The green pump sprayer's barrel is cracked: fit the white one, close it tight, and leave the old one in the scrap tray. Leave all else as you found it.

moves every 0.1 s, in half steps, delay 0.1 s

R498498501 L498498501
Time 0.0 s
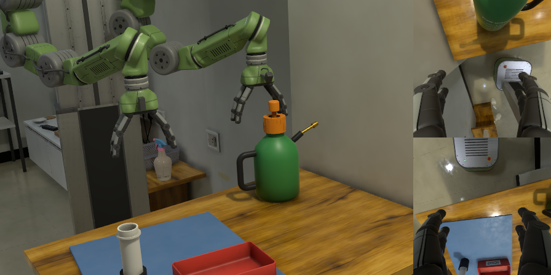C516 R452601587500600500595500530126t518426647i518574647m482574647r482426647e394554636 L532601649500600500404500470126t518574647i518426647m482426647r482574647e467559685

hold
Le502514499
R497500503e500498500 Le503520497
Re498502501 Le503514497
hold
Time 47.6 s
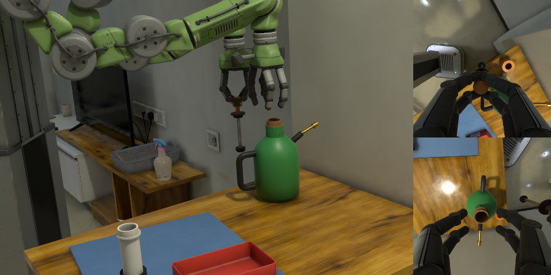C516 R533581602500600500462500592051t518466647i518534647m482534647r482466647e460532581 L516588642500600500599500488000t519502646i518493646m482493644r482503644e444550656

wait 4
R495498497
hold
hold
hold
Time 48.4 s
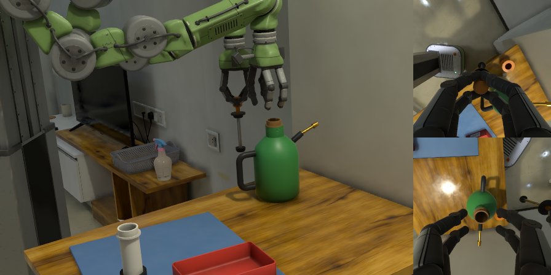C516 R533581601500600500462500592051t518466647i518534647m482534647r482466647e459532581 L516588642500600500599500488000t519502646i518493646m482493644r482503644e444550656

R497514497t500503500i500497500m500497500r500503500
R496532495t500505500i500495500m500495500r500505500
R496546493t500505500i500495500m500495500r500505500
R496548493t500505500i500495500m500495500r500505500
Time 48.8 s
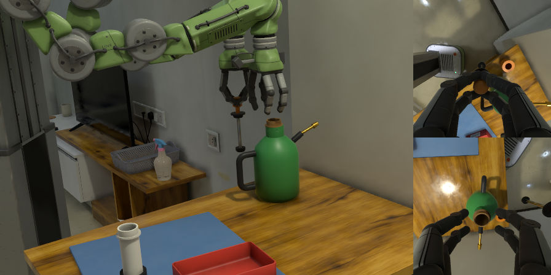C516 R533585601500600500462500592045t518470647i518531647m482531647r482469647e459534581 L516588642500600500599500488000t519502646i518493646m482493644r482503644e444550656

R496540495t500505500i500494500m500495500r500506500
R496530499t500505500i500494500m500495500
R496516499t500505500i500494500m500495500r500505500
Rt500505500i500494500m500500499r500501500
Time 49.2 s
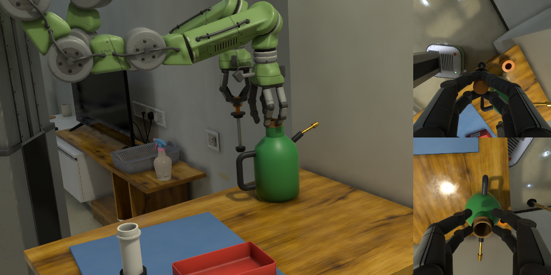C516 R533593600500600500462500592033t518476647i518525647m482526647r482474647e458539581 L516588642500600500599500488000t519502646i518493646m482493644r482503644e444550656

Rt500505500i500494500m500501500
Rt500505500i500494500
Rt500505500i500494500
Rt500505500i500494500
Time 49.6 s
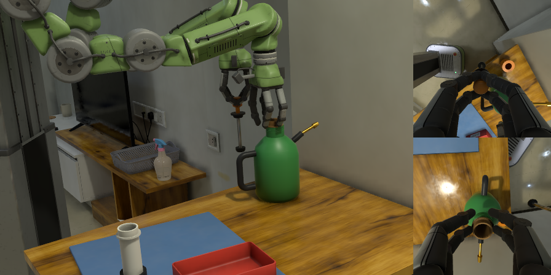C516 R533594600500600500462500592020t518482647i518518647m482527647r482474647e458540581 L516588642500600500599500488000t519502646i518493646m482493644r482503644e444550656

Rt500505500i500494500
Rt500505500i500494500
Rt500505500i500494500
Rt500505500i500494500
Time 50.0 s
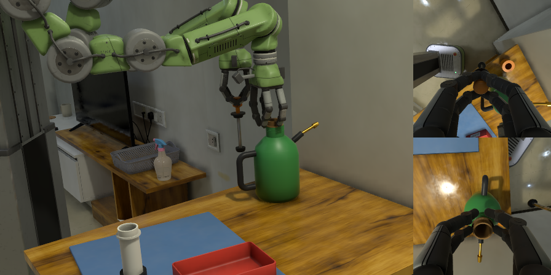C516 R533594600500600500462500592007t518488647i518511647m482527647r482474647e458540581 L516588642500600500599500488000t519502646i518493646m482493644r482503644e444550656

Rt500505500i500494500
Rt500505500
Rt500501499i500497498m500497499r500504499
Rt500504498i500492496m500491498r500509498
Rt500502498i500495497m500494498r500506498
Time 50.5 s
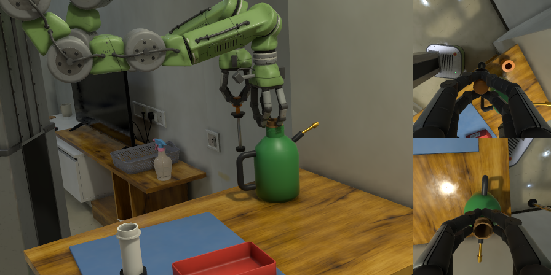C516 R533594600500600500462500592000t518493647i518507647m482527647r482475647e458540581 L516588642500600500599500488000t519502646i518493646m482493644r482503644e444550656

hold
Rm500495499
hold
hold
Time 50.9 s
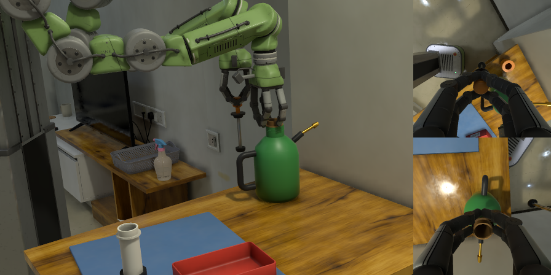C516 R533594600500600500462500592000t518493646i518505646m482526646r482476646e458540581 L516588642500600500599500488000t519502646i518493646m482493644r482503644e444550656

R498496499r500505499
R498482499
R498462499
R498438499
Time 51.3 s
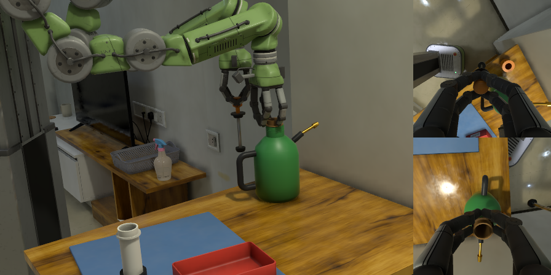C516 R533593600500600500462500592000t518493646i518505646m482526646r482476646e458539581 L516588642500600500599500488000t519502646i518493646m482493644r482503644e444550656

R498422499
R498410499
R496406499
R496404499
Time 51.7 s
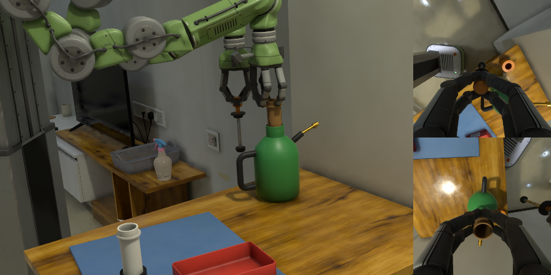C516 R533578600500600500462500592000t518493646i518505646m482526646r482476646e459531581 L516588642500600500599500488000t519502646i518493646m482493644r482503644e444550656

R496404495
R487422470
R478446440t500502499e488476472
R468476414e475502459 L497498497
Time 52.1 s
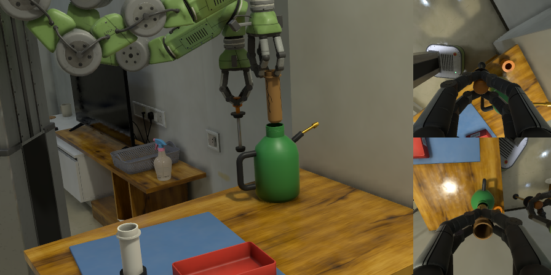C516 R532560599500600500462500592000t518493646i518505646m482526646r482476646e460519580 L516588642500600500599500488000t519502646i518493646m482493644r482503644e444550656

R463500396500500500500e465514452
R459522389501500496500t500502499
R459534391503500491500
R460542395505500490500
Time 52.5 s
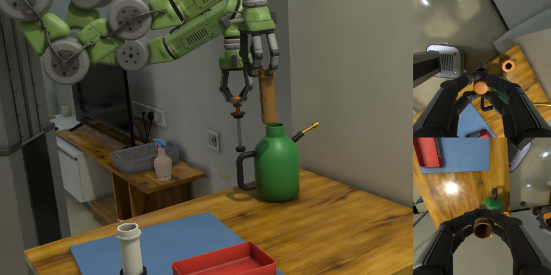C516 R526558579502600501462500592000t518492646i518505646m482526646r482476646e452522571 L516588641500600500599500488000t519502646i518493646m482493644r482503644e444550656

R461544397505500490500
R463546398503500489500
R463546398503500489500
R462546399503500489500
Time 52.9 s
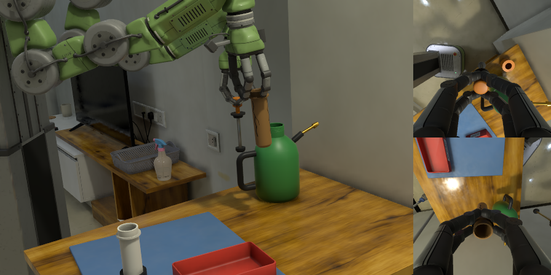C516 R519567558510599505461499592000t518492646i518505646m482526646r482476646e441533561 L516588641500600500599500488000t519502646i518493646m482493644r482503644e444550656

R462546399503500489500
R462544401503500489500
R462544399505500488500
R462544401505500488500
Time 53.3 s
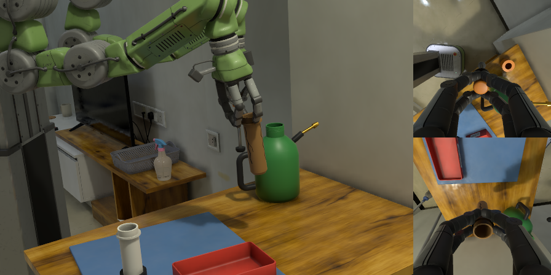C516 R512577537519598508461500592000t518492646i518505646m482526646r482476646e432543554 L516588641500600500599500488000t519502646i518493646m482493644r482503644e444550656

R462546399503500489500
R463544398503502489500
R464544400505502488500
R465540404503500489500
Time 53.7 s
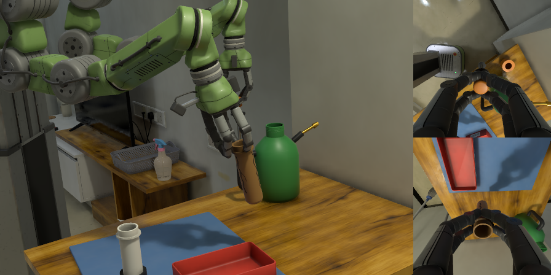C516 R505586516527596512461500592000t518492646i518505646m482526646r482476646e426550548 L516588641500600500599500488000t519502646i518493646m482493644r482503644e444550656

R466538412503500489500
R473530431502500491500
R479520452500500494500
R489508476
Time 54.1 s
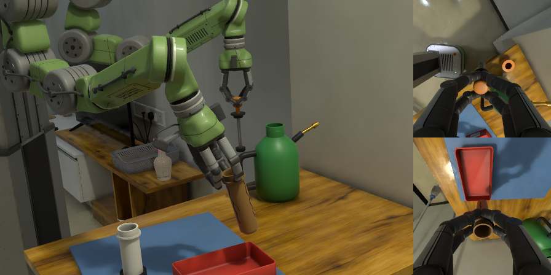C516 R499594498534593515461499592000t518492646i518505646m482526646r482476646e424553541 L516588641500600500599500488000t519502646i518493646m482493644r482503644e444550656

Re505520490
Re503518497
hold
hold
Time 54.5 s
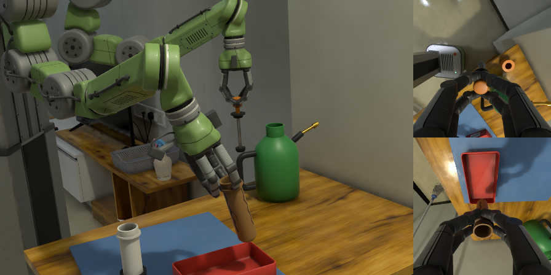C516 R498595495535593515461500592000t518492646i518505646m482526646r482476646e424556539 L516588641500600500599500488000t519502646i518493646m482493644r482503644e445551656

hold
hold
hold
R499498504
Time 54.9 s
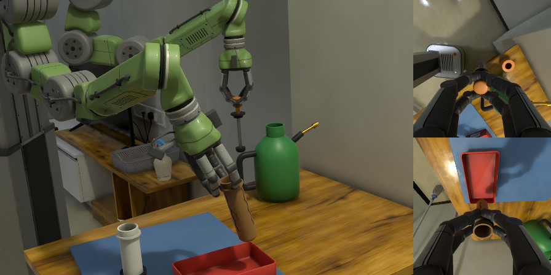C516 R498595495535593514461500592000t518492646i518505646m482526646r482476646e424556539 L516588641500600500599500488000t519502646i518493646m482493644r482503644e445551656

hold
hold
hold
R493520498
